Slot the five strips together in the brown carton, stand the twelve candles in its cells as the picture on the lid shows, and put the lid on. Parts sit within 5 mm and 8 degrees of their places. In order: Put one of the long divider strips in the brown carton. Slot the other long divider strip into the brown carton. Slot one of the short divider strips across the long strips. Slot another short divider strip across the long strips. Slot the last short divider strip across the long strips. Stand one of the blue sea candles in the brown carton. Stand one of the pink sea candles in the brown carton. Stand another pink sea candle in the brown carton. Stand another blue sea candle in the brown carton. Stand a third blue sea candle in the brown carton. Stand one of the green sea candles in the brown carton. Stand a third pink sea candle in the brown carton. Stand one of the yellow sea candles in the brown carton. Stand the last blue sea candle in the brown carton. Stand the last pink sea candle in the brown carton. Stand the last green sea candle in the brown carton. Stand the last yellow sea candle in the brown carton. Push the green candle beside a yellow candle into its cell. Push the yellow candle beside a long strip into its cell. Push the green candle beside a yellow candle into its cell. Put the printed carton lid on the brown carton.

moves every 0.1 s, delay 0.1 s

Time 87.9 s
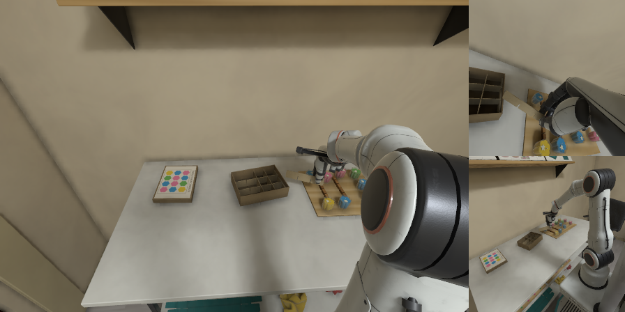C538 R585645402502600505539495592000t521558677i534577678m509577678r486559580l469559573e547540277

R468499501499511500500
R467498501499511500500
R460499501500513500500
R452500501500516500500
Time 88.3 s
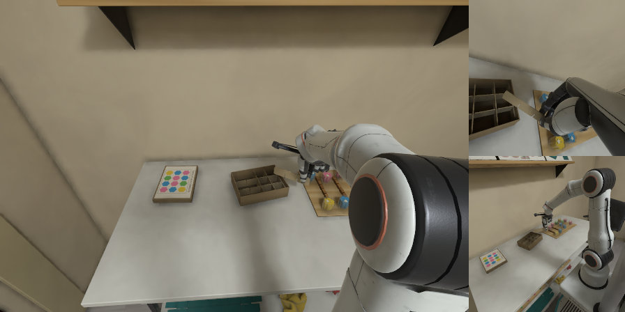C538 R568645402503600504557495582000t521558677i534577678m509577678r486560580l469559573e542539276

R449500501500517500500
R449501502499517501500
R448503502499516501500
R448505501499515501500
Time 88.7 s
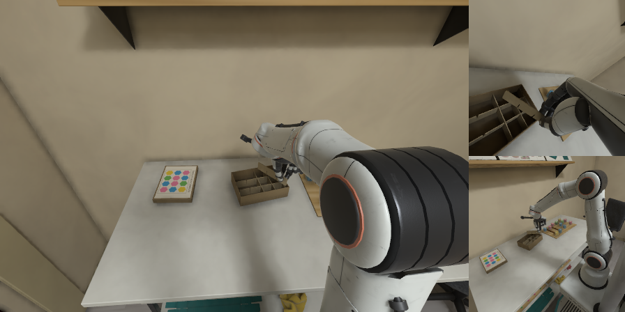C538 R546645403505600504576494565000t521558677i534577678m509577678r486560580l469559573e536541282

R449506501499515501500
R455507501499513501500
R467511500498509501500
R481512499498506501500
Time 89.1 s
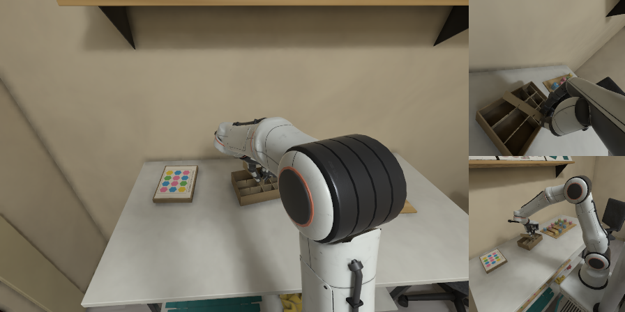C538 R527648404506600503587493549000t521558677i534577678m509577678r486560579l469559572e528545292

R493508499
hold
hold
hold
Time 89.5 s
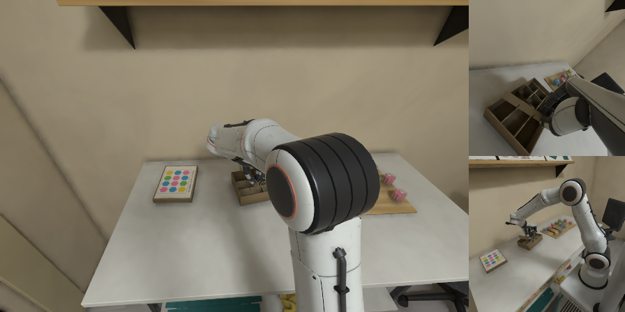C538 R525650404505600502588494547000t521558677i534577678m509577678r486560579l469559572e527546294

hold
hold
R502500499
hold
hold
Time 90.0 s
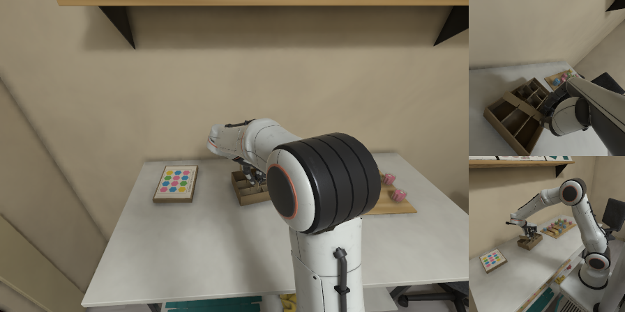C538 R525650404505600502588495547000t521558677i534577678m509577678r486560579l469559572e527546294

hold
R500503499501502500500
R499508499501503499500
R500510499
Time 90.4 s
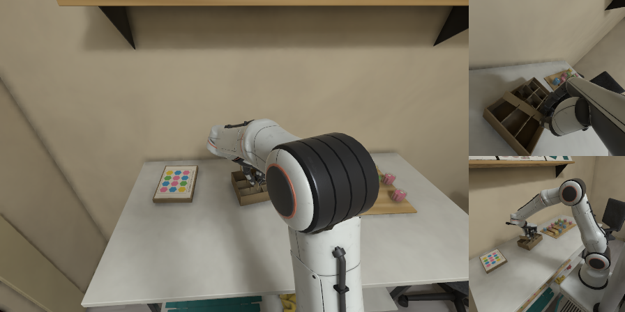C538 R525652404506600502589494545000t521558677i534577678m509577678r486560579l469559572e526546295

R500508499500502500500
R499506498500506500500
R496506497500511500500
R495505498500513500500
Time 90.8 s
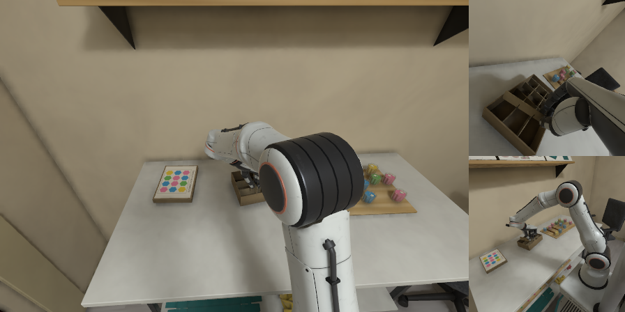C538 R524656403506600502593494536000t521558677i534577678m509577678r486560579l469559572e524548299

R495503498500512500500
R497501498499508500500
hold
R501500499500500500500
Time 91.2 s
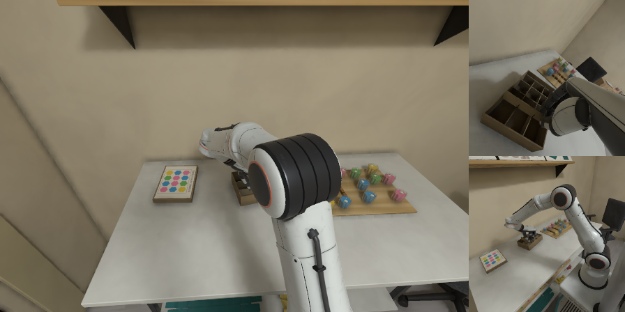C538 R522657403506600500597494524000t521558677i534577678m509577678r486560579l469559572e522551302

hold
hold
hold
R501501500
R501503499
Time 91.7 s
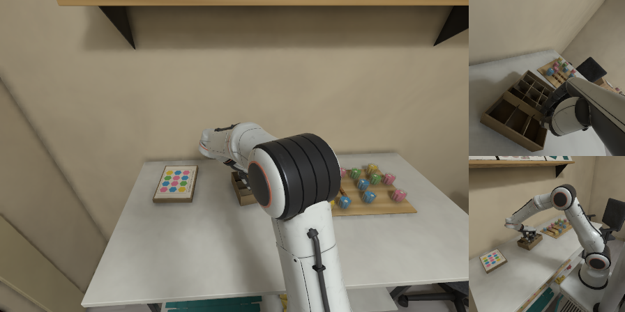C538 R522657403507600501597493525000t521558677i534577678m509577678r486560579l469559572e522551303

R500505499501499499500
R500505499
R501505499
R501504499
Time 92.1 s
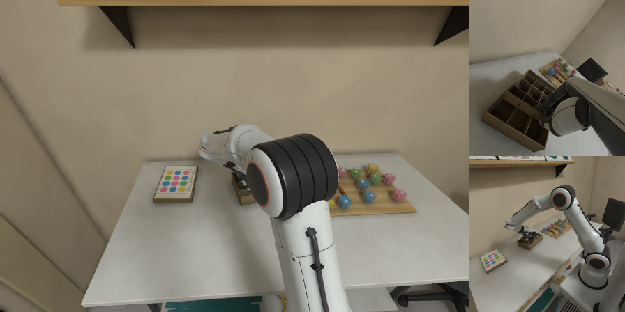C538 R522659403508600501596492526000t521558677i534577678m509577678r486560579l469559572e522551303

R501504499
R501505499
R501505498
R501505498
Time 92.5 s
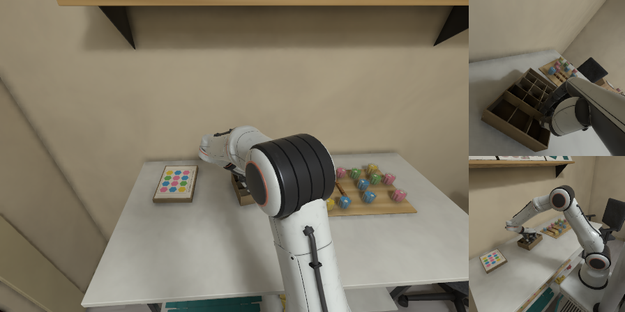C538 R522662403508600501596492526000t521558677i534577678m509577678r486560579l469559572e521552304

R500504499
R500504500
R501504499
R501505499
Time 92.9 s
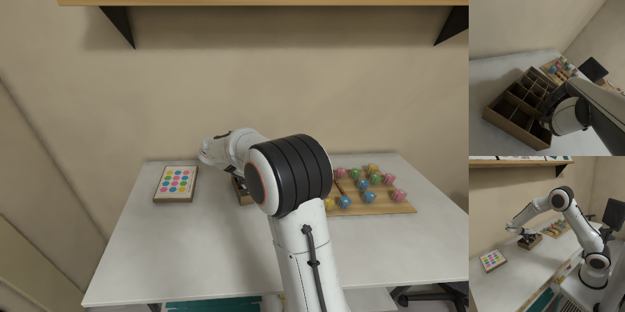C538 R522665403508600501596492526000t521558677i534577678m509577678r486560579l469559572e521553305

R501505499
R501504499t502509497i499496499m499494498r499501500
R501502499
hold
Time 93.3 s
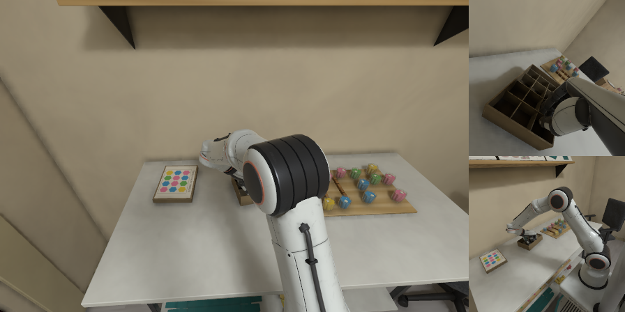C538 R522667403508600501596492526000t521558677i534577678m509577678r486560580l469559572e521553306

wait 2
Rt501505499i500498500m500498499
R501500499t500501500i500501500m500500501
Rt500499500m500501500
R501498499t500499500i500502500m500502500
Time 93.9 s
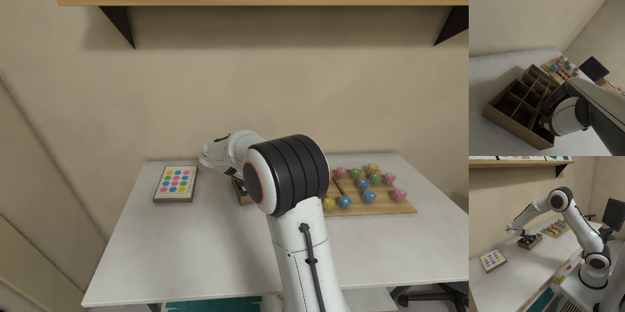C538 R522667403508600502596492526000t522556677i534577678m509577679r485561580l469559573e521553306

R501488499t500498500i500502500m500502499
R501477500t500497500i500503500m500503500
R506472502500498500500t500492500i500508500m500508500r500499502l501498503
R514473504500495500500t500487500i500513500m500513500r500497509l500498504
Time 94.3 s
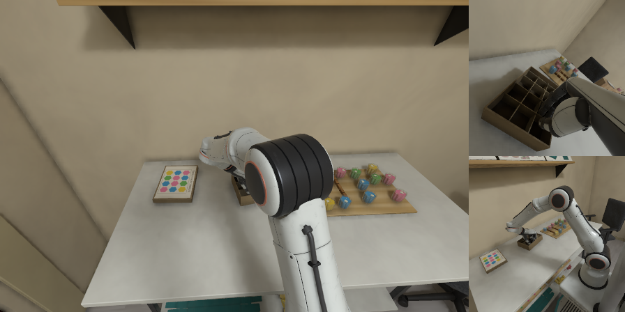C538 R522661403508600502596492526005t521554677i534580678m509580678r485561580l469559573e522551303

R529478510500491501500t500483500i500515500m500516500r500499507l501497508
R542484515500488501500t500482500i500517500m500517500r500499504l501499504
R549490517500487500500t500487499i500512500m500513500r500500503l501500502
R551492518500486500500m500507500r500500503l501500502
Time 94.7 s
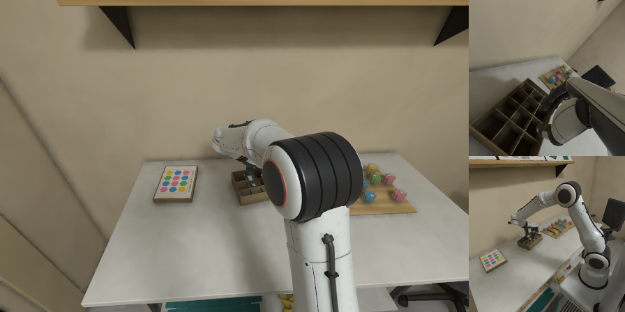C538 R536653409506600502591494540044t521534677i534599678m509600678r486558587l469556579e530547298

R551494518501486500500t500497500r500500503l500500502
R551496518501486500500i500501500r500500503l500500502
R550497518501485500500r500500503l500500502
R550498518501486499500l501499503
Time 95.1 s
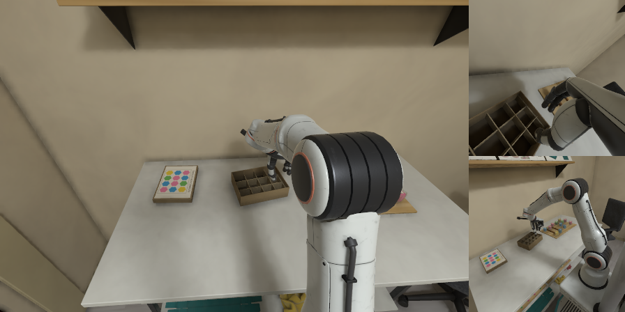C538 R558651417505600502580495559053t521529677i534603678m509604678r486558591l469557582e538546298

R551500518502486499500r500499502l501500502
R551502518502486500500l501499501
R549504517501488500500
R546506516501489500500
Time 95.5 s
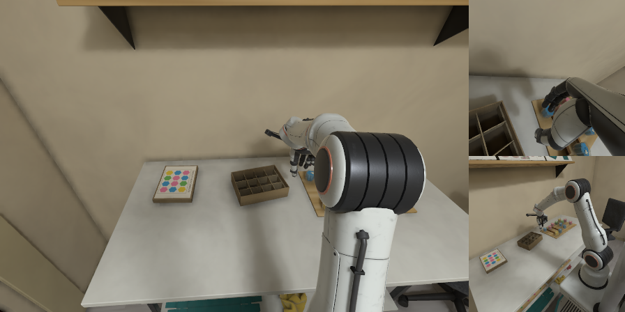C538 R580652425504600502565495575054t521529677i534604678m509604678r486557594l470556584e547549302

R532510511502492500500
R518511506502496499500
R507507502
hold
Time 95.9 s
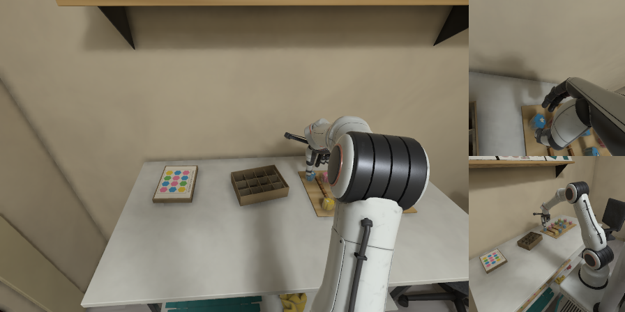C538 R592656430504600503557495582054t521529677i534604678m509604678r486557594l470555584e551552306

hold
hold
hold
hold
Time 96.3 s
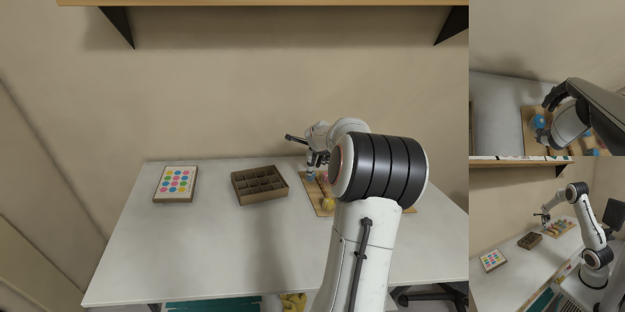C538 R592656430504600504558494582054t521529677i534604678m509604678r486557594l470555584e551552306

R499499500
hold
hold
hold
R500510498t500506500i500494500m500495500
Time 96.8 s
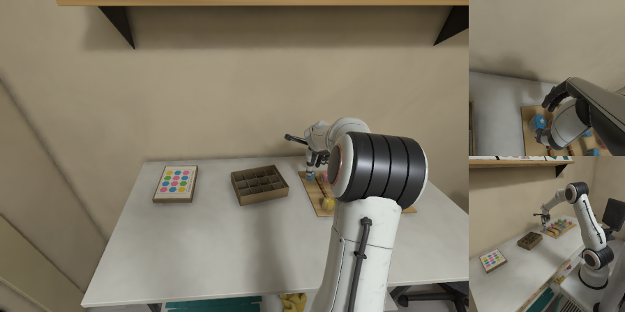C538 R592656430504600504558494582054t521529677i534604678m509604678r486557594l470555584e551552306

R500519497
R500517497500500501500t500506500i500494500m500495500
R500508498t500505500i500494500m500495500
Rt500505500i500494500m500495500
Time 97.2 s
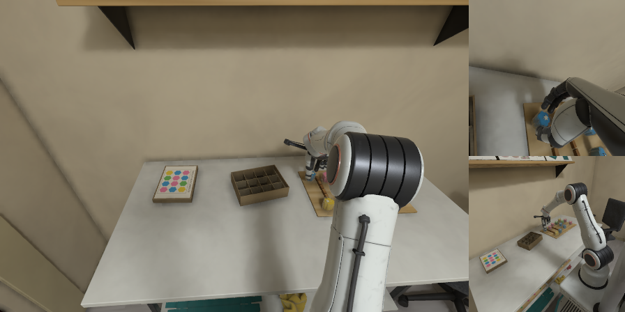C538 R592663429503600504558495582041t521535677i534597678m509598678r486557594l470555584e552553307

Rt500500499i500499500m500495500
Rt500503499i500498499m500499499
Rt501508498i499497499m500498499r500500497l500501498
Rt501511498i499496499r500500496l501501496
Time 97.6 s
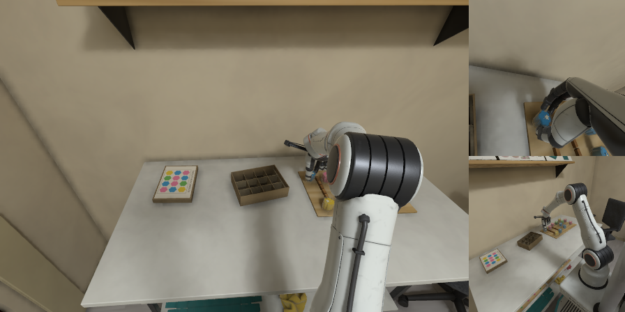C538 R592663429503600504558495582038t521536677i534595678m509596678r486557593l470555584e552553308

R500497499t501508498i499497499r500500496
R500488499t500507499i500496499r500500496l501501496
R500477499501499500500m500497499r500500496l501501497
R498468499501497500500t500508499r500501496l501501497
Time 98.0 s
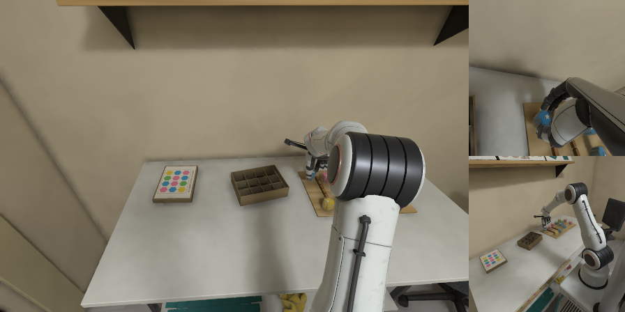C538 R592658429503600504557494582037t521537676i534595678m509596678r486557588l470557579e552552305

R493465497500495500500i499495499r500501496l500501497
R478468494500492500500t501510498m500496498r500501496l500501497
R463476492500488500500r500501496l500501497
R454484490499486500500r500501496l500501497
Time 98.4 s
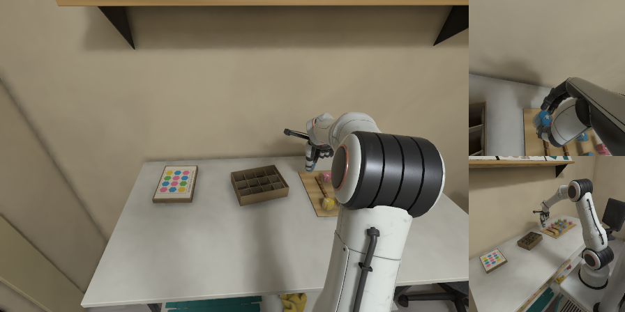C538 R582646428503600505546494588037t521537677i534595678m509596677r486558583l470558575e548547298

R451488489499485501500
R450492488500485501500r499502498
R449493488500484501500
R449496488499483502500
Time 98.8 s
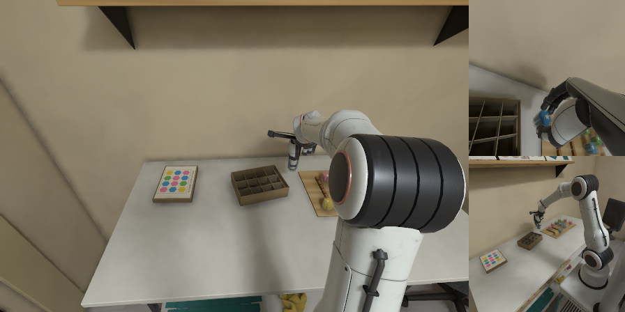C538 R561642423503600506525494597037t521537677i534595678m509596677r486560580l469559573e544543290

R450497489499484502500
R449499489499484502500
R449500488500484502500
R450501488500484502500
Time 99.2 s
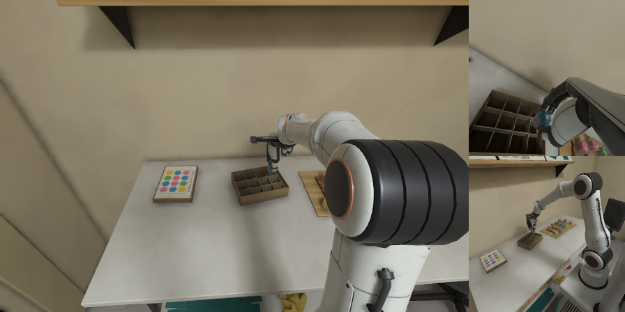C538 R538641419501600506501494600037t521537677i534595678m509596677r486560580l469559573e541541285

R450503488499485502500
R451506489499486502500
R455509490499487502500
R468511492500491501500
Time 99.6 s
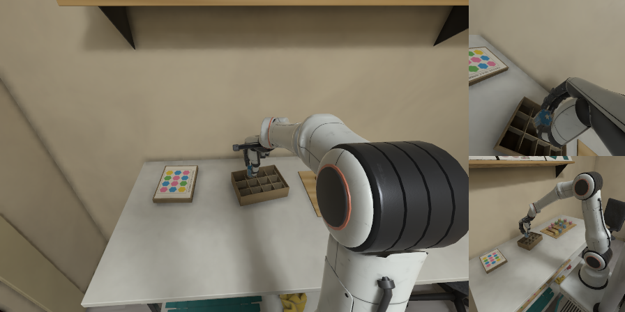C538 R517644414499600504479495598037t521537677i534595678m509596677r486560580l469559573e538541285

R482512495500495501500
R493508498
hold
hold
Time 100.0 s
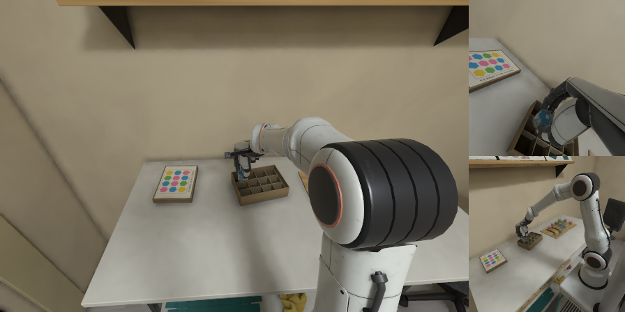C538 R512648413499600504475495597037t521537677i534595678m509596677r486560580l469559573e537542286

R501499499500500501500
hold
hold
hold
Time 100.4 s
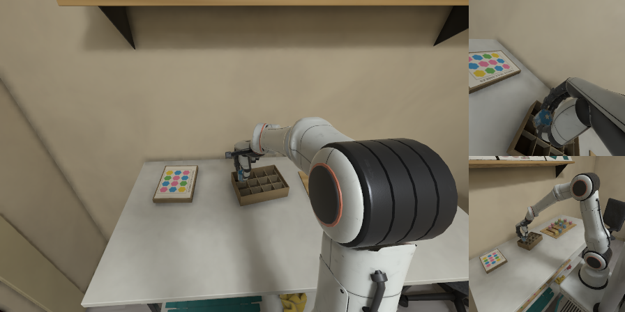C538 R512648413498600504475495597037t521537677i534595678m509596677r486560580l469559573e537542286

hold
R501499498
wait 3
R501501500t502508498m500497499r500501499
R500505501500499499500t502507498i499496499
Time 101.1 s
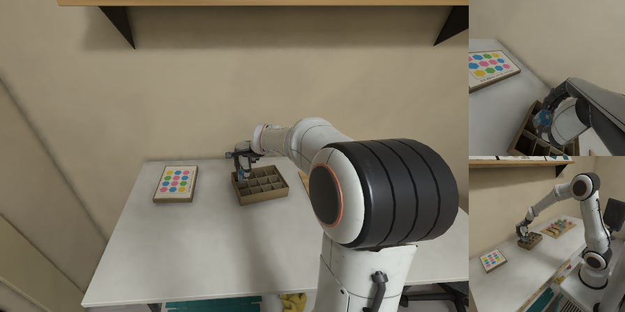C538 R513648413498600504475495597037t521537677i534595678m509596677r486560580l469559573e537542286

R500514500t501506499m500498500r500501500
R500521499t501506499
R501524499t500505499i500497499r500500501l501500501
R501523499r500499502l501499502
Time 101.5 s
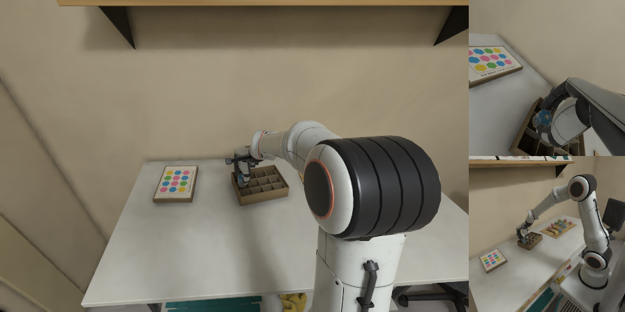C538 R512655413499600504474496596037t522537677i534595678m509596678r486561580l469559573e537543289

R501516499r500499502
R501508498r500499502l501499502
Rt500505499m500499499
Rr500500501
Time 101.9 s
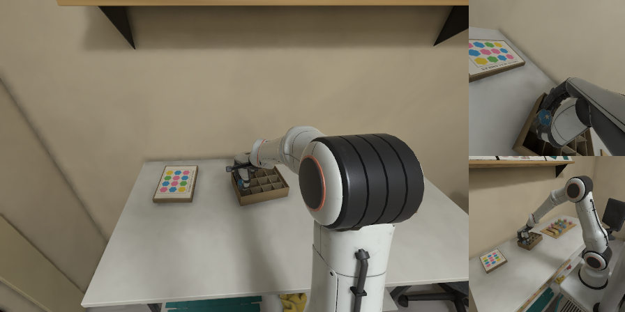C538 R513662413499600504474496596038t522537676i534595678m509596678r486559583l470558575e537544293

R500498500i499497500l500500501
hold
Rt501503500i499498500r500500501
Rt500501500i500499500m500499500r500499500
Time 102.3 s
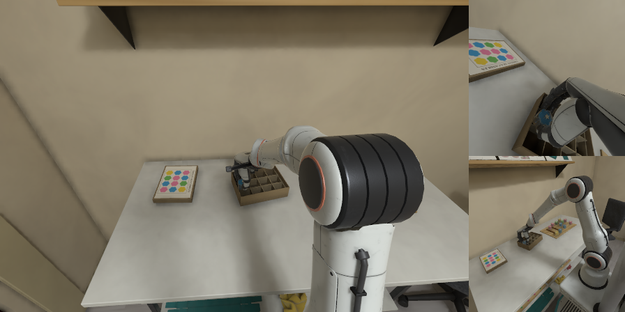C538 R513662413499600504474496596038t522537676i534595678m509596677r486560584l469558576e536544293

Rt500499500i500500499m500501500r500500499l500500499
Rt500499500i500501500m500502500r500500499
Rt500498500i500502500m500503500
Rt500498500i500503500m500503500l501500500
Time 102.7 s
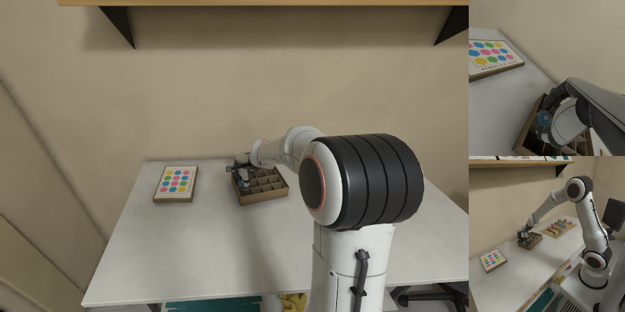C538 R513662413499600504474496596042t521535677i534597678m509598678r486559583l469558575e536544293

Rt500495500i500506500m500505500r500500502l501500502
Rt500495500i500506500r500499503
Ri500504500l500499502
Rr500499503l500499502
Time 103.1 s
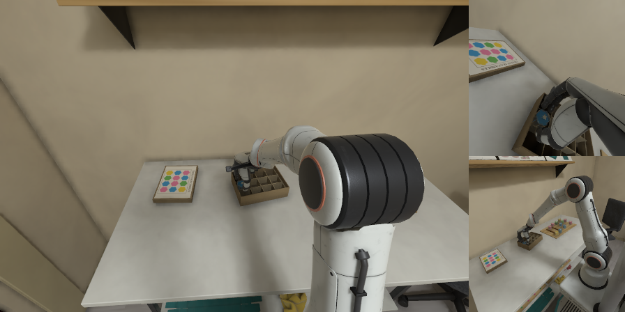C538 R513662413499600504474496596053t521530677i534603678m509603678r486558586l469557577e536544293

R501498499r500500503l500499502
R501490499r500500503l500500502
R502481499r500500503l500500502
R511479500r499500503l501500502
R523483502r499500503l501500502
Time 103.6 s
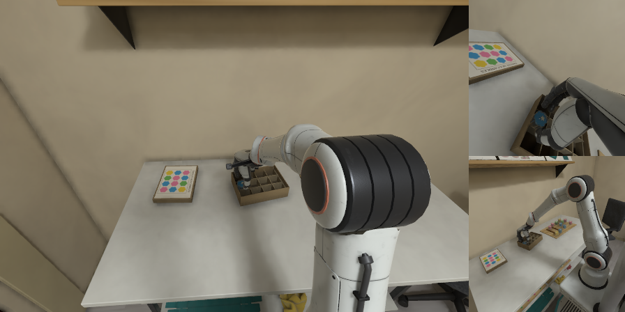C538 R513656414499600504474495596053t521529677i534604678m509603678r486558590l469557580e537543290

R537487505r500500503l500500502
R547490506l500500502
R552493506r500499502l500500502
R551495506l501499502
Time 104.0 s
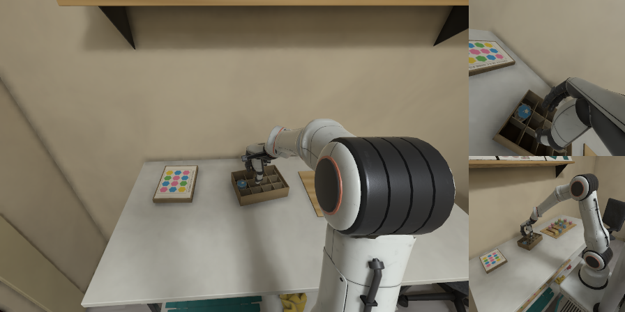C538 R530651416498600504474495596053t521529677i534604678m509603678r486558593l469556583e542543290

R552496506
R553497506
R552498506
R551499506
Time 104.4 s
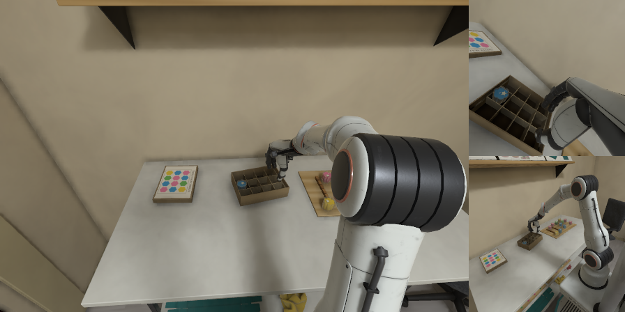C538 R553650419498600504474495596053t521529677i534604678m509603678r486557594l470555584e549545294

R551500506
R552499506
R552500506
R551501506
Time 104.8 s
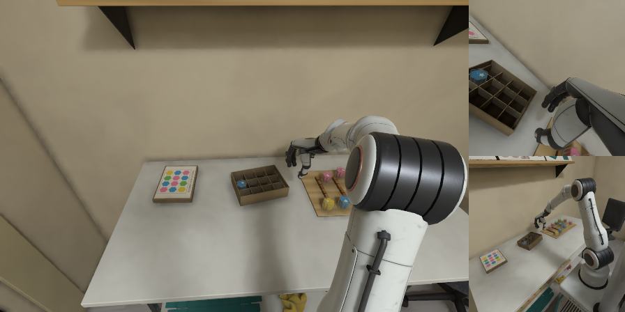C538 R576650422498600504474495596053t521529677i534604678m509603678r486557594l470555584e557549300

R550502506
R551502506
R549504506
R544507506
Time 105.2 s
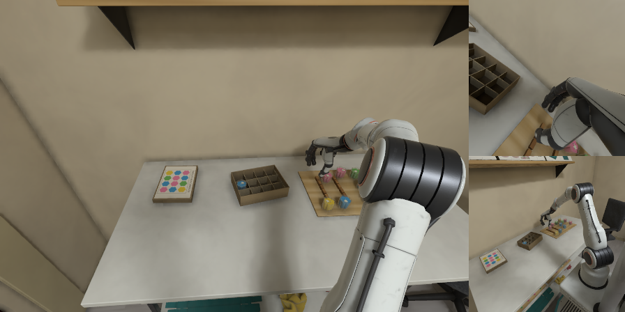C538 R598651425498600504474496596053t521529677i534604678m509603678r486557594l470555584e567557307

R531510504
R517510501
R505505500
hold
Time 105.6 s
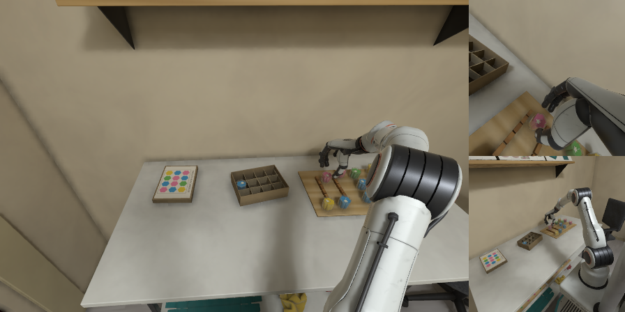C538 R610656427498600504474496596053t521529677i534604678m509603678r486557594l470555584e572562310

R499500499501500499500
hold
R499499499
hold
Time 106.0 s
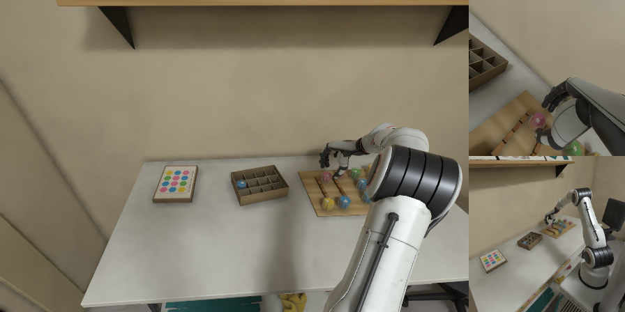C538 R610656427498600505474495596053t521529677i534604678m509603678r486557594l470555584e572561310

hold
hold
R499498499
hold
hold
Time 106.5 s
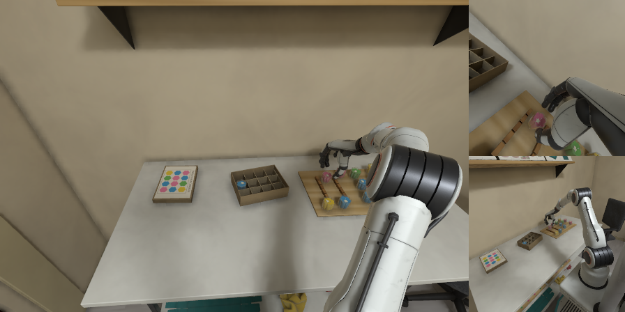C538 R610656427499600505474495596053t521529677i534604678m509603678r486557594l470555584e572561310

hold
R497510499t500506500i500495500m500496500
R496520499
R497518499i500495500m500496500
R499508499t500504500i500494500m500496500
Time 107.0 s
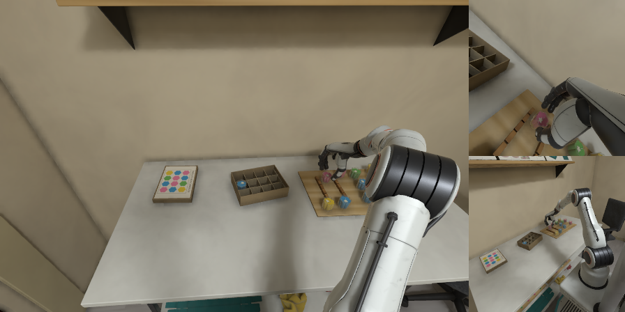C538 R609662427498600505474495596044t522534677i534599678m509600678r486557594l470555584e572562311

Rt500504500m500496500
Rt500504500i500494500m500495500
Rt500502500i500499500m500499500
Rt500506498i499498499m500499499r500500497l500500498
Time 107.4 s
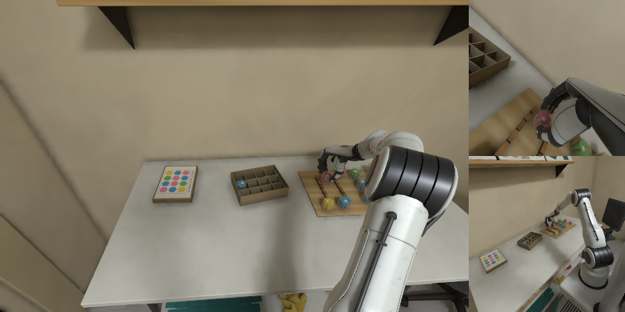C538 R609663427499600505474495596039t522536677i534595679m509597678r486557594l470555584e572562311

Rt501510497i499496498m500497498r500500496l501500496
R499497500t501510497r500500496l501501496
R499487500i499494499m500495499r500500496l501501496
R499476499i499495499r500500496l501501496
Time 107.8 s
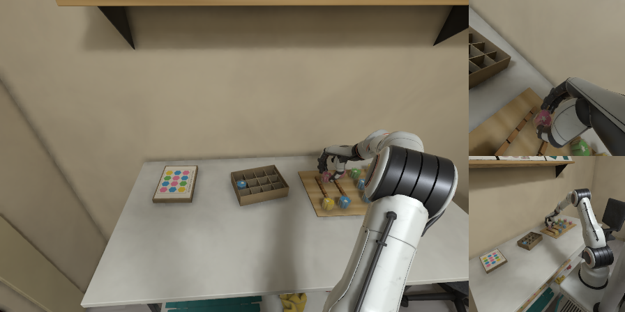C538 R609661427498600505474495596037t522538676i534595678m509597677r486557589l470556580e572562311

R496466498r500501496
R491465498r500501496l500501497
R475468497r500501496l500501497
R458476494
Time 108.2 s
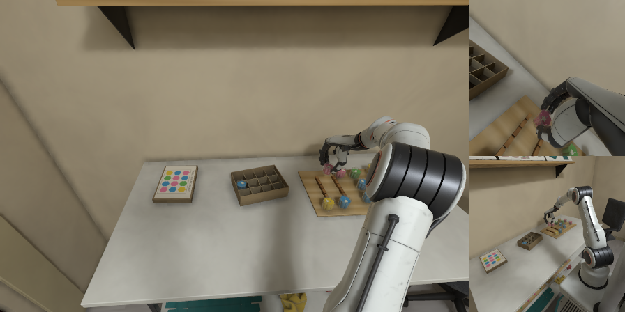C538 R604647426498600505474494596037t522537676i534595678m509597678r486558584l470558576e568557307

R449484492r500501496l500501497
R448488493
R448492493
R448494492t500510499r499502499l500501499
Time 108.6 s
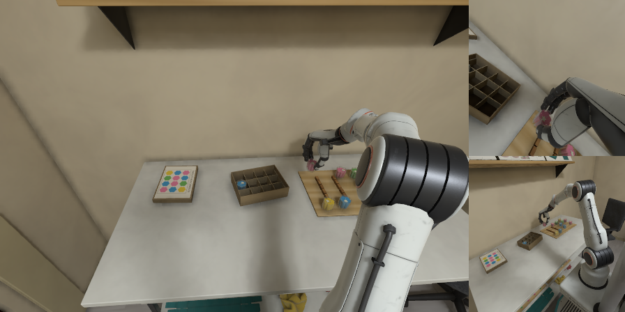C538 R582642424499600505474495596037t522537676i534595678m509597678r486558581l469559573e557549299

R447495492499500501500
R446496493
R446498493r500502499
R447499492
